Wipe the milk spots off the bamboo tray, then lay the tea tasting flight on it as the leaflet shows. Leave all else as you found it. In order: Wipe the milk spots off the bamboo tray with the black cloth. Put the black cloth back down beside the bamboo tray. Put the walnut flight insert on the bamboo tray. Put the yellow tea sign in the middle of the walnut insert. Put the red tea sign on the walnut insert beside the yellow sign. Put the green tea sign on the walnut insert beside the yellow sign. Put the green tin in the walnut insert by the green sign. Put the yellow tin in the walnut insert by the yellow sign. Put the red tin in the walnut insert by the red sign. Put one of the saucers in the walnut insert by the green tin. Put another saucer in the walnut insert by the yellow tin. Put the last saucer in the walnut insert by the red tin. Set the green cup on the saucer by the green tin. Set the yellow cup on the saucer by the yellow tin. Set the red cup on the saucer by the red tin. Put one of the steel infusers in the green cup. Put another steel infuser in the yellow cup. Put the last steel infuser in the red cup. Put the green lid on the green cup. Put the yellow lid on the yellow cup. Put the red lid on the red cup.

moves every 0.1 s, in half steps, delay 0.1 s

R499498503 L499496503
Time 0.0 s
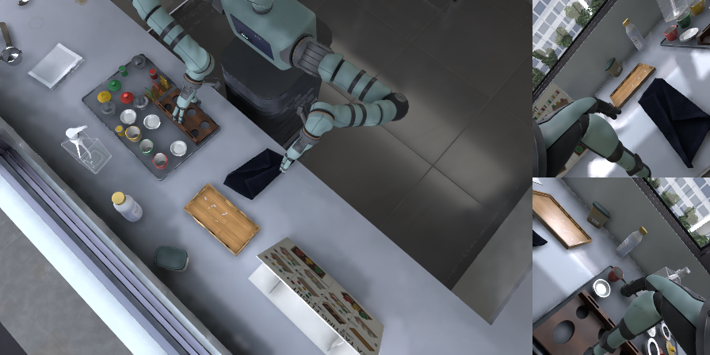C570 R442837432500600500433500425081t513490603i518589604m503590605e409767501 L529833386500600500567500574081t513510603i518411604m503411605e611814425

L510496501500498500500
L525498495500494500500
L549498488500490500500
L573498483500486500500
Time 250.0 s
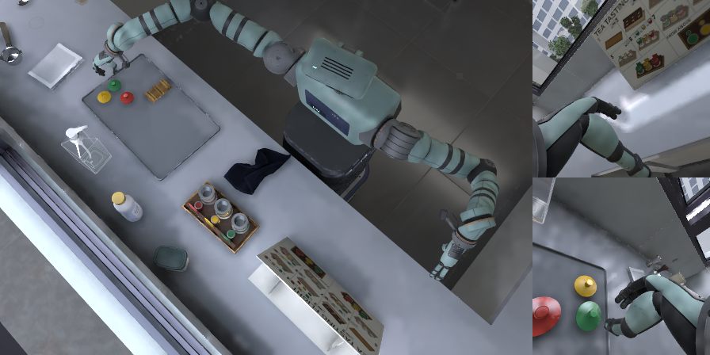C570 R363850478500600500401500488028t513519605i518560605m504560605e455796506 L639833304500600500540500592081t513510603i518411604m503411605e682831375

R504524479
R503532477
R504534484
R504532495t500503500i500498500m500497500e495506491
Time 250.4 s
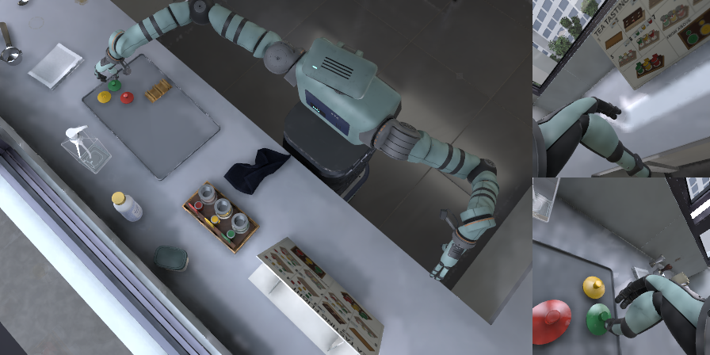C570 R364855475500600500401500489028t513519605i518560605m504560605e454798505 L639834304500600500540500592081t513510603i518411604m503411605e682831375

R502524499498500501500t500505500i500496500m500495500
R500516500m500495500
Rt500501500i500498500m500499500
Rt500504499i500498500m500499500
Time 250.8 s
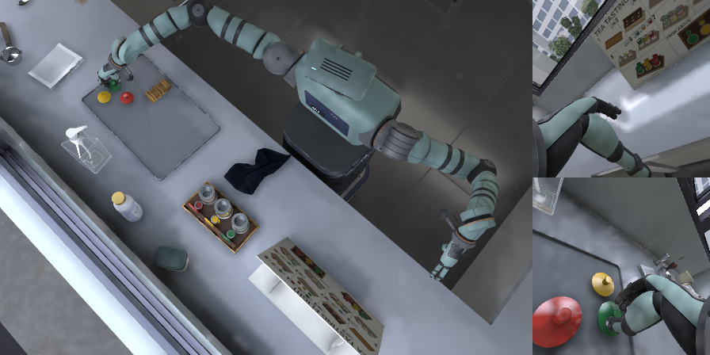C570 R364862473500600500401500489021t513523605i518557605m504556605e453799504 L638833304500600500540500592081t513510603i518411604m503411605e682831375

Rt500501500m500499500
Rt500504500i500496500m500495500
R503498501t500503500i500496500m500495500
Rt500504500i500496500m500495500
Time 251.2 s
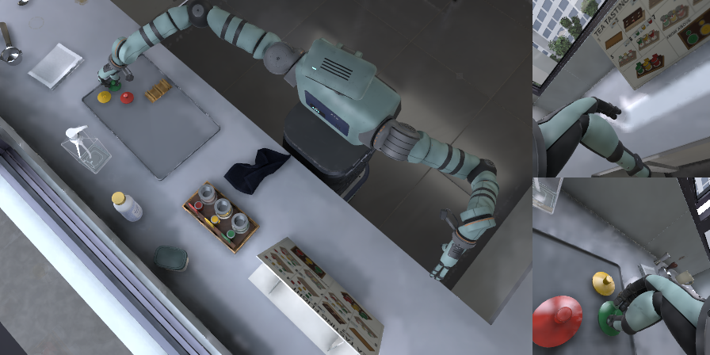C570 R364862473500600500401500489015t513526605i518554605m504553605e453799503 L639834304500600500540500592081t513510603i518411604m503411605e682831375

Rt500505500i500496500m500495500
Rt499502500i500496500m500495500
Rt499499500i500495500m500500499
Ri500495500m500500499
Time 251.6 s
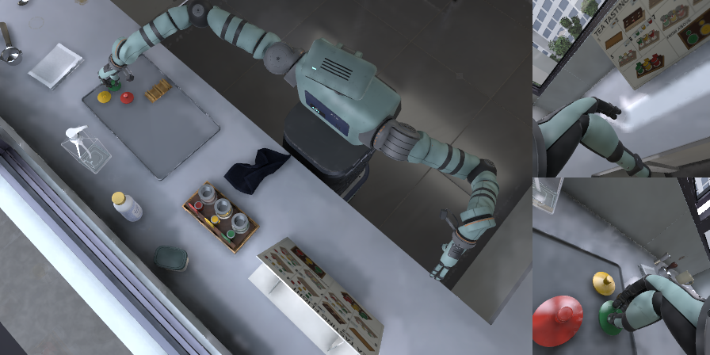C570 R364862473500600500401500489009t513528605i518549605m503549606e453799504 L639834304500600500540500592081t513510603i518411604m503411605e682831375

Ri500495500
Ri500495500
Rt500506498i500498499m500498499
Rt501511497i499496498m500497499
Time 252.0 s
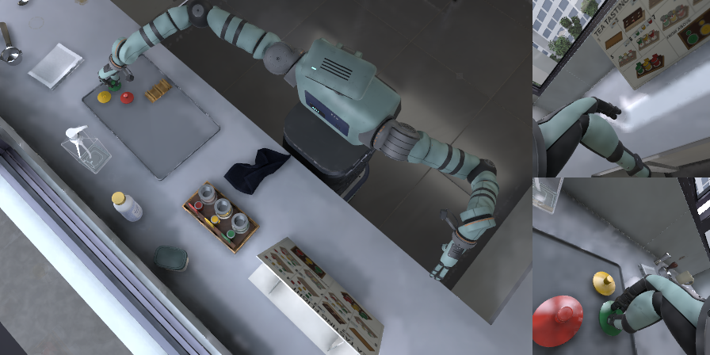C570 R364863473500600500401500489008t513526605i518544606m503550605e453799504 L638833304500600500540500592081t513510603i518411604m503411605e682831375

Rt501511497m500496499
Ri499497498
Ri500496498m500495498
Rm501494498
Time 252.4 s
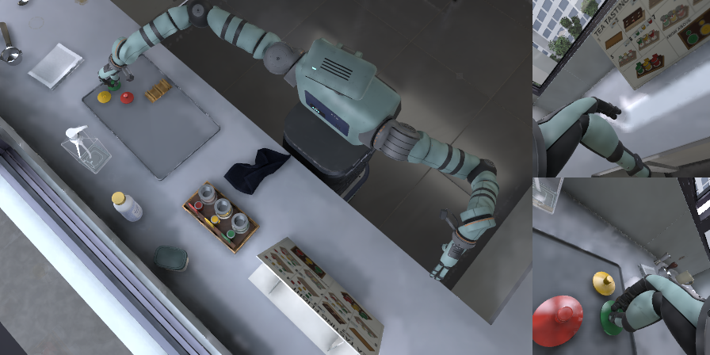C570 R364862473500600500401500489004t513530604i517543604m503550606e453799504 L639834304500600500540500592081t513510603i518411604m503411605e682831375

Rt500508498
Rm501494497
R503488501t500509497
R504472500t500510497m500493497
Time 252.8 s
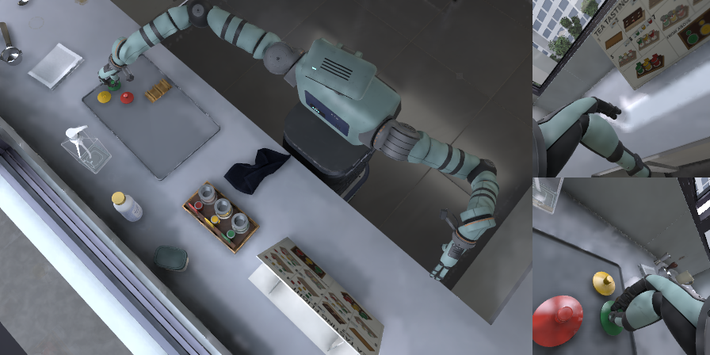C570 R364862473500600500401500489003t513530604i518541604m504550606e453799504 L639834304500600500540500592081t513510603i518411604m503411605e682831375

R517458485
R537450461500498500500
R555456441500496500500t499510497m500492497
R567470429499494498500t499511496i499497499m500491496
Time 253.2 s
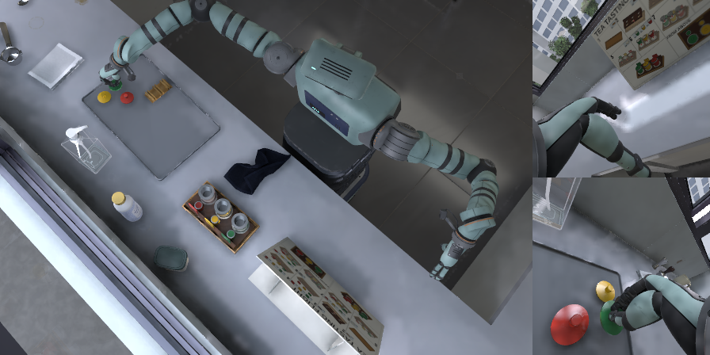C570 R369854467499600500401499488002t514531604i518541604m503550606e456795506 L638833304500600500540500592081t513510603i518411604m503411605e682831375

R573482423499494498500
R573486420499494498500i499496499m501491496
R573488420499494498500
R574488418499492498500
